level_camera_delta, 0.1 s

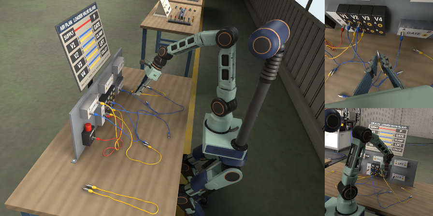R -55 808 1254, -48 87 -13, -27 -1 96, 12. Base. Camera 955, 6 59 81, 99 -11 0

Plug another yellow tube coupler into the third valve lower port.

R479516461500523500488 B500500500
